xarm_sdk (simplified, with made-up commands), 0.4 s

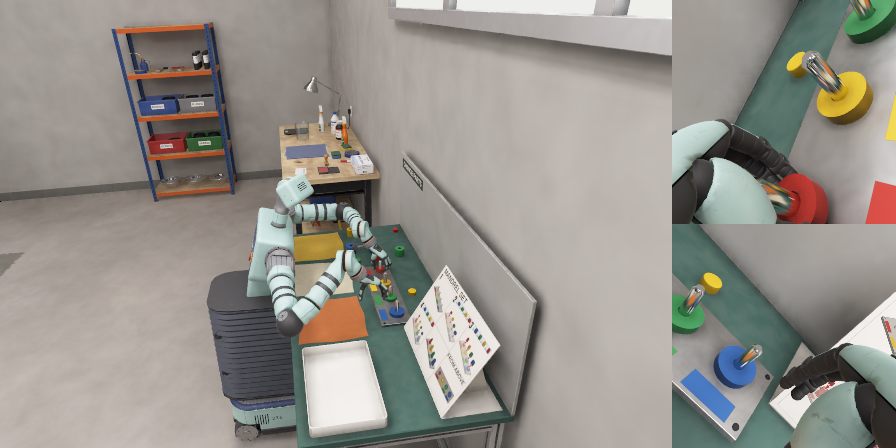R 439 -391 132, 0 0 -100, 100 0 0, 74, tips 12 -4 105, 18 82 106, 3 83 105. L 539 -57 36, 0 0 -100, -85 53 -1, 34, tips 14 -14 104, 18 -61 105, 3 -61 105. Base. Camera 189 -1733 1131, 8 89 -45, 99 -12 -4
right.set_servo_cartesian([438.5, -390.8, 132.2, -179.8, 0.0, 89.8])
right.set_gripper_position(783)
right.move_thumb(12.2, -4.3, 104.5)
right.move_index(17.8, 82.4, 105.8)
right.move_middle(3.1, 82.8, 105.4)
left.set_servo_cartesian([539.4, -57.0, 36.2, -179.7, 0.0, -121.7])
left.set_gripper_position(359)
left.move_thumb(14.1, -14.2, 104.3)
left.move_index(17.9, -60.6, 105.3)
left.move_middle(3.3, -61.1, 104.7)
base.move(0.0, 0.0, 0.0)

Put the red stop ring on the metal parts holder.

right.set_servo_cartesian([438.6, -390.9, 132.1, -179.8, 0.0, 89.8])
right.set_gripper_position(786)
right.move_thumb(12.2, -4.0, 104.5)
right.move_index(17.8, 81.6, 105.8)
right.move_middle(3.2, 82.3, 105.3)
left.set_servo_cartesian([540.1, -56.9, 27.5, -179.7, 0.0, -121.7])
left.set_gripper_position(203)
left.move_thumb(14.5, -34.0, 99.6)
left.move_index(17.5, -49.6, 103.1)
left.move_middle(3.7, -53.6, 102.3)
base.move(0.1, -0.1, 0.0)
